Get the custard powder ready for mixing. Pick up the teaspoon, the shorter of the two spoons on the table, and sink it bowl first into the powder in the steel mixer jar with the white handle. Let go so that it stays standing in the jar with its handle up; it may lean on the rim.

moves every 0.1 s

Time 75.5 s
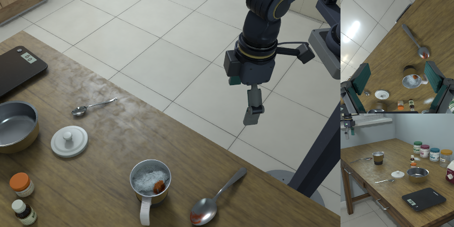C551 R537624357500600500514500401096e583516387

hold
R498501501
R494501504
R487503508500499501500
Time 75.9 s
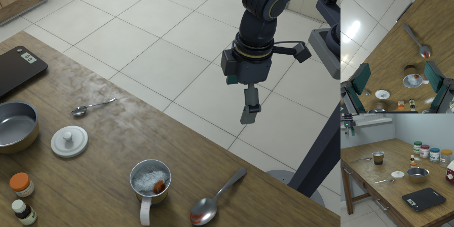C551 R535624358500600500514500401096e582516387

R480505512499497502495
R472507517499497503500
R466510522499497503490
R462511524499496504500
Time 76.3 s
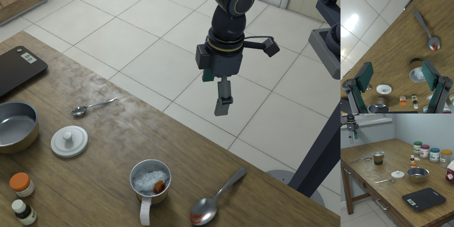C551 R522628367496600498519499402085e576519388

R461513525499496504488
R461514526499496504500
R462514526499496503488
R463515525499496504500
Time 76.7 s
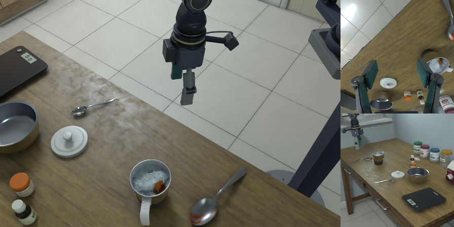C551 R505634378492600496525498403069e564525392

R462516526499496504487
R462517526499497504500
R463518525499497504487
R463519524499496504500
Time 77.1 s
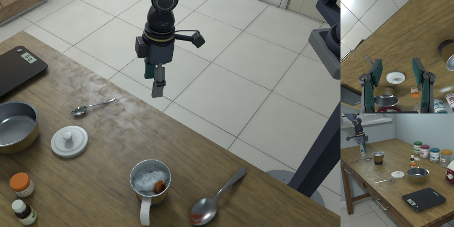C551 R488642389487599494531498405053e553534399

R463520525499496504486
R464521524499496504500
R464522522499495505485
R464523522499495505500
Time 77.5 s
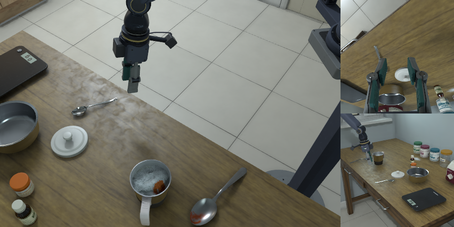C551 R472651400482598491537498407035e542547407

R464524521498495505493
R465526518498495505500
R466528515499495505500
R470527511499495506500
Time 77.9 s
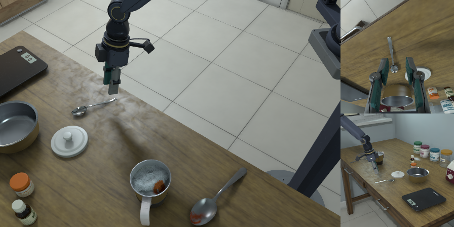C551 R457663408477596487545499410032e535566415

R475525506498495506500
R483519502499496504500
R490513498499497503500
R495507497
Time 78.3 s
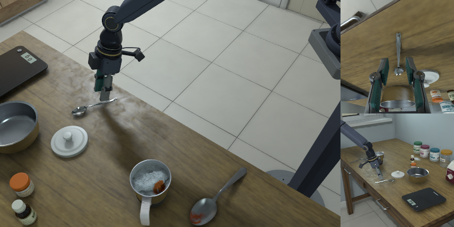C551 R451671409473595484550500413032e532579417

hold
R499500499500500501500
hold
hold
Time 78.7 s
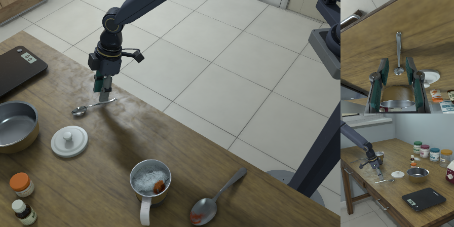C551 R451671409472595484550500413032e532580417

R500502498
R499505497500502500495
R497509496
R494514495500501500494
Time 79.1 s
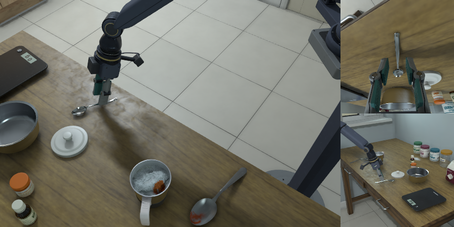C551 R450674407471595484548500412032e531582416

R493514495
R494511497
R496506498
hold
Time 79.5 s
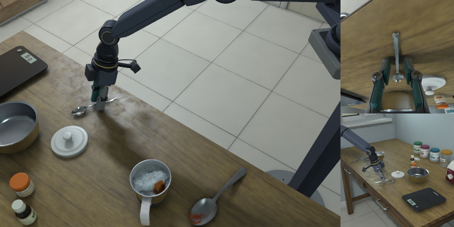C551 R448678406471595484548500412026e531590414

hold
R500500500500500500474
hold
hold
hold
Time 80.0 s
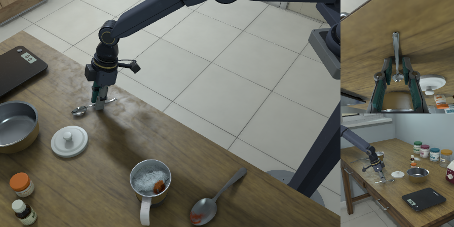C551 R448678406471595484548500412016e531591413

hold
hold
hold
hold
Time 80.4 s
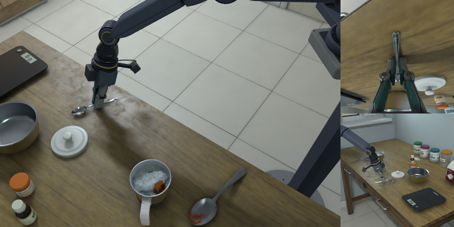C551 R448678406471595484548500412006e531591413

hold
hold
hold
hold
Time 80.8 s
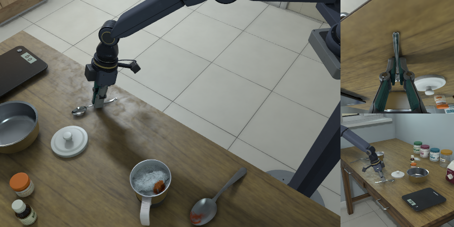C551 R448678406471595484548500412005e531591413

R501495500
R502490500500501499500
R504485499499503496500
R506482497497506493500
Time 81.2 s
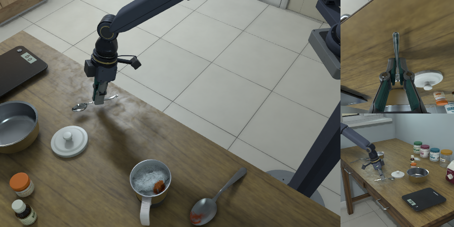C551 R449673405475595484545497411005e531587413

R510478494495509490500
R513475492494510487500
R516475490494511486500
R517477488494512486500
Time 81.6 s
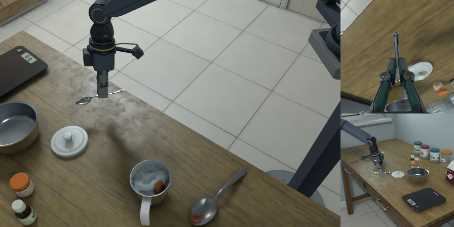C551 R455662402489597479528483406005e531582412

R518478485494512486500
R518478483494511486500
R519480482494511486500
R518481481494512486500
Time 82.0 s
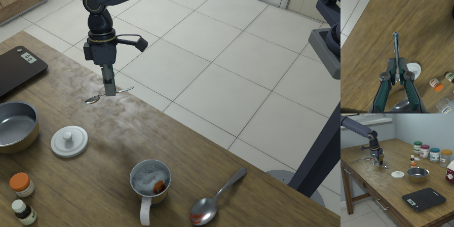C551 R463653394505596471506471405005e531578411

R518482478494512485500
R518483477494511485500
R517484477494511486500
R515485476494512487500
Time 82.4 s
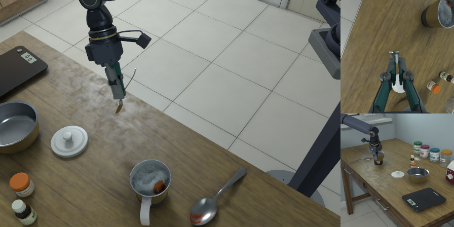C551 R470645384518590461482464409000e532576409

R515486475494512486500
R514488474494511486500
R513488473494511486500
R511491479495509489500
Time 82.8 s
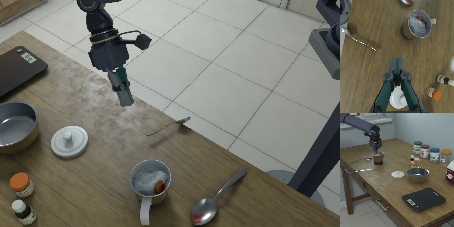C551 R476640373528581449459462417000e532575407

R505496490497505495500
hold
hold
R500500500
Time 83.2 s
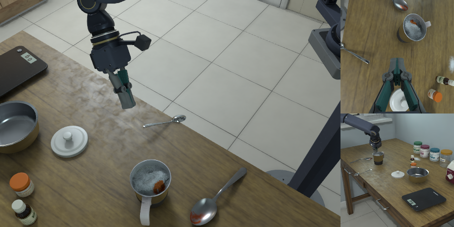C551 R476639371528580447456462419000e532574407

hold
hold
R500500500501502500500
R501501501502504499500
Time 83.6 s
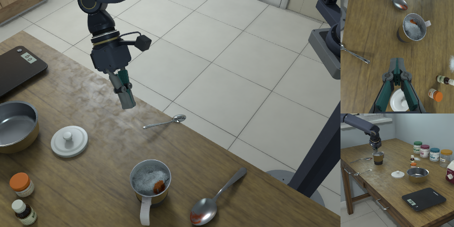C551 R476639371528580447454463419000e532573407

R502502502502507498500
R503503503503511498500
R503504504505515497500
R503505504506517496514
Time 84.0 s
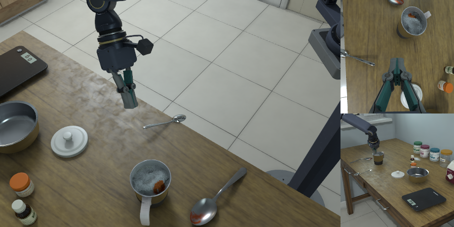C551 R478641373522582447438470427000e534567409

R504506504506517496507
R504506504506517497509
R504507504506518497500
R504507504507518496510
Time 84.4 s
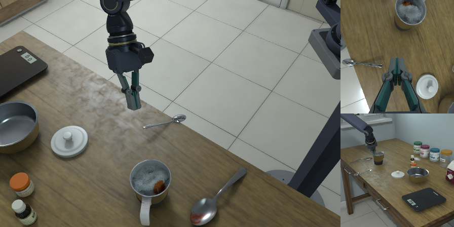C551 R479644375512586451419479444002e537559409

R504507504506517496500
R504508504506517496509
R505509504506518496500
R504508504506518496505
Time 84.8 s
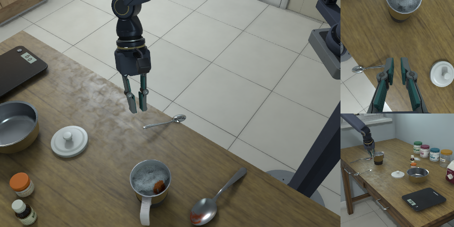C551 R481648376505590456406489467014e539554406

R504508505506518496500
R504509504507517497503
R504510504507517497500
R504510504506518496503
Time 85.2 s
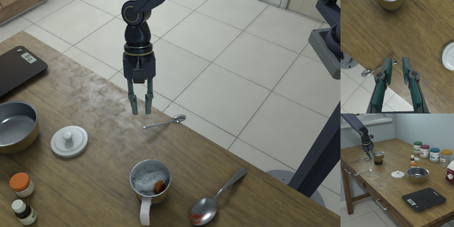C551 R483652378500594465400497492020e540551401

R504509504506518496500
R504509503506517496503
R504509504506517496500
R504510504506518496503
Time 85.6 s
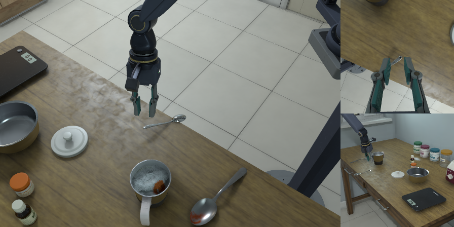C551 R485656380497596474402502519027e541550395

R503510503506518497500
R504510503506517496503
R504510503507517496500
R503510503507518496500
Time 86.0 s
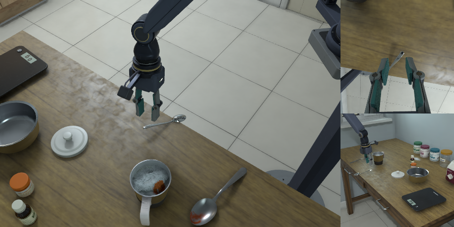C551 R486660381497599484411505545032e542552388

R503510503506518496500
R503509503506517497500
R504509503506517497500
R503508502506518496500
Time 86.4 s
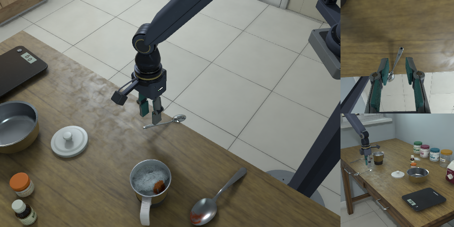C551 R488664383499600493427504568032e542556380

R503508502506518496500
R503508502506517496500
R502507502506515497500
R502506501505512498500
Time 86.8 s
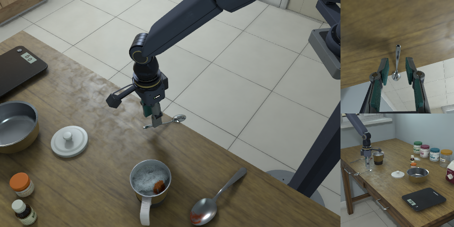C551 R489668383504600502446501584032e542561374

R501504501503508498500
R501502501501505499500
hold
R500500500500501500500
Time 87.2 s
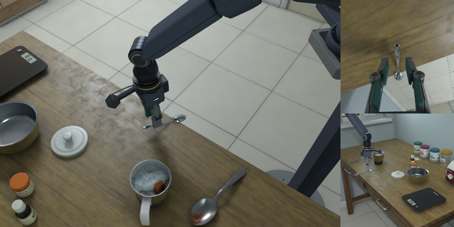C551 R489669384506600503452500587032e542563372

hold
hold
R501505500501499500500
R502510501501499499496
R503516502
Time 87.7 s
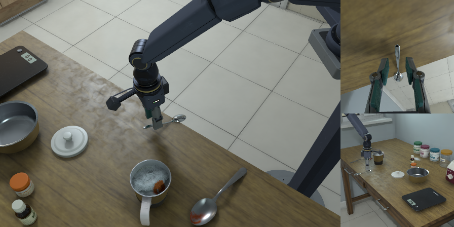C551 R490671384506600504451500587032e541565372

R504519502500499500494
R504517502
R503511502
R502505501
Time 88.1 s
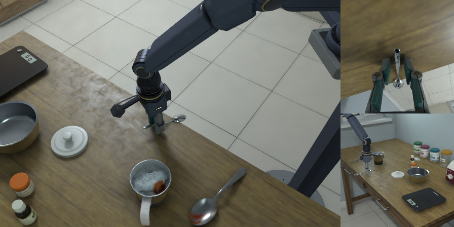C551 R491678385506600504450500587026e540569372

hold
R500500500
hold
R500500500500500500474
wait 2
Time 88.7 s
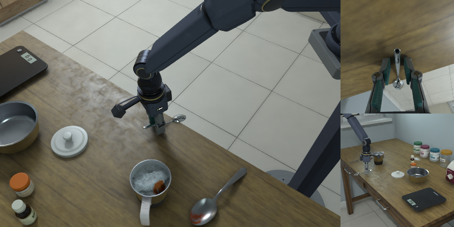C551 R491678385506600504450500587025e540569372

hold
hold
hold
hold
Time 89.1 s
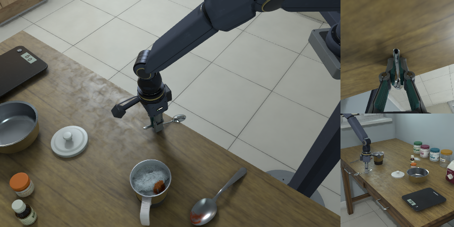C551 R491678385506600504450500587006e540569372

hold
hold
hold
hold
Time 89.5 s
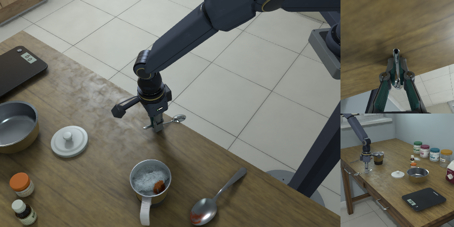C551 R491678385506600504450500587006e540569372

hold
R500495500
R500489499
R500481498497497502500
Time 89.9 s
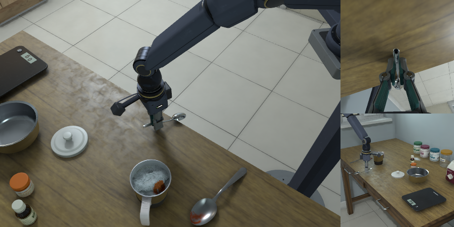C551 R491675384506600503450500586006e541567372

R500475497493495504500
R499469495490494506500
R499466491487492508500
R500466489486491508500
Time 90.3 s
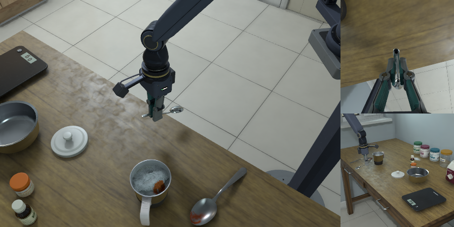C551 R491661381495599487440508580006e544552379

R500467487486491508500
R499469484486491509500
R499471483486491509500
R499474481485491508500
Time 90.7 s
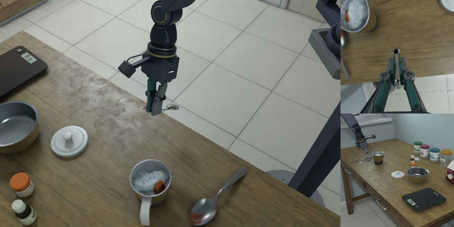C551 R491647374485593466429514569006e549540392

R499476479485491508500
R499478478486491509500
R499480478486491509500
R500482477485491509500
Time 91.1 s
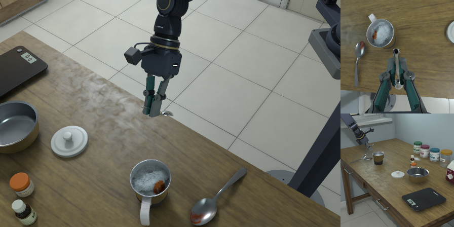C551 R490638365479581445418517555006e551536403

R500484477485491509500
R500487477486491509500
R500489477486491509500
R500491477485491509500
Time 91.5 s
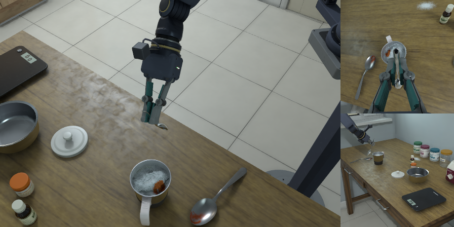C551 R490632354478564426409515539006e549539412

R500492477485491509500
R500494478486491509500
R500497479486491509500
R500499481486491509500
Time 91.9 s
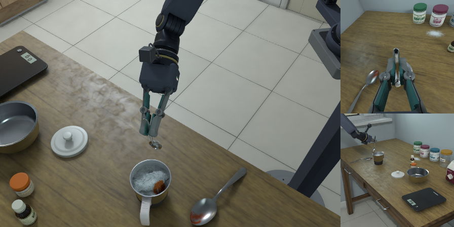C551 R490630345482543412403509524006e544548418

R500500483486491508500
R500502486488493507500
R501503489490494506500
R501502493493496505500
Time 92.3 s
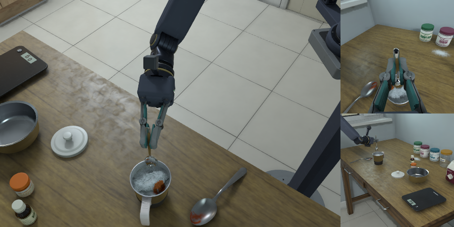C551 R490631339488526404401501512006e538559421

R500502496496497503500
hold
hold
hold
R500505500
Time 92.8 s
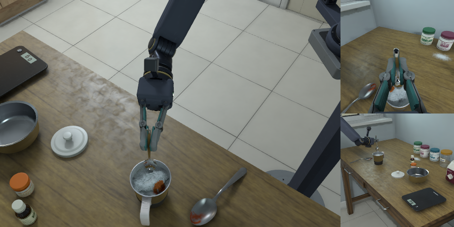C551 R490631338490524403401500510006e537562421

R500510501
R500516501
R500520501
R501520500
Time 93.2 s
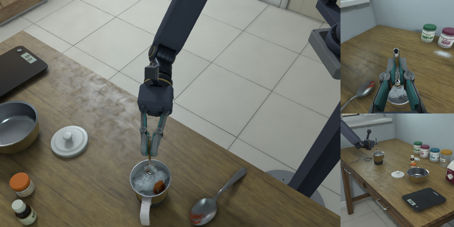C551 R490638339490523403401500510006e535567421

R500517500
R500515500
R500514500
R500513500
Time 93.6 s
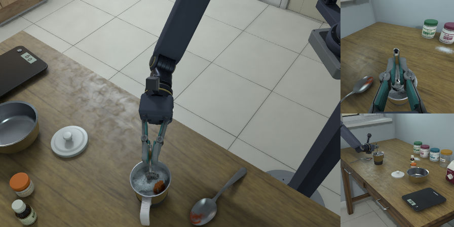C551 R490645338490523403401500510006e534573421

R500512500
R500510500
R500508500
R500505501
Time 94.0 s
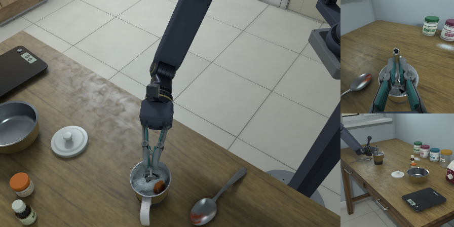C551 R490649338490523403401500510006e533577420

hold
hold
R500500500
hold
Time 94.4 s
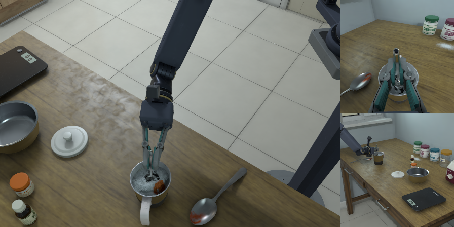C551 R490650338490523403401500510006e533577421

hold
hold
hold
hold
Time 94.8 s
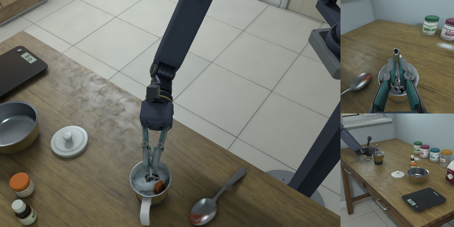C551 R490650338490524403401500510006e533577420

hold
hold
hold
hold
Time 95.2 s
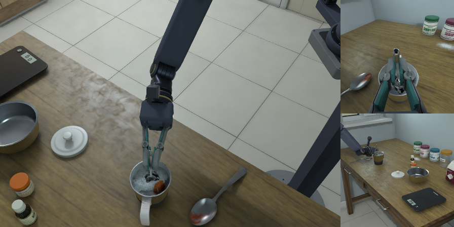C551 R490650338490523403401500510006e533577420

hold
hold
hold
hold
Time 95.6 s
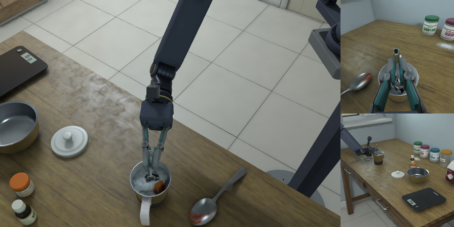C551 R490650338490523403401500510006e533577420

hold
hold
hold
hold
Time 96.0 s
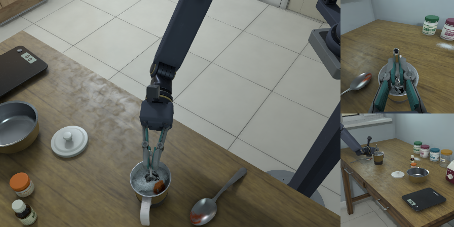C551 R490650338490523403401500510006e533577420

hold
hold
hold
hold
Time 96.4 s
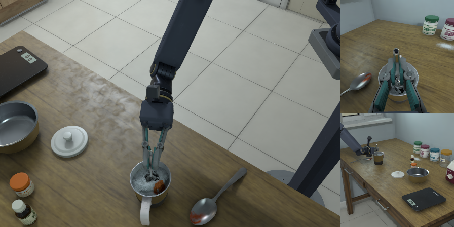C551 R490650338490523403401500510006e533577420

hold
hold
hold
hold
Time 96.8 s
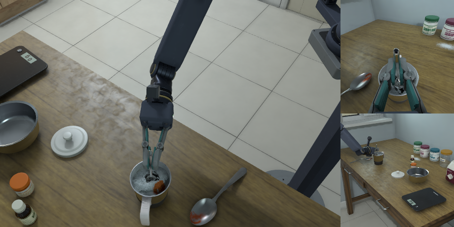C551 R490650338490523403401500510006e533577420

hold
hold
hold
hold
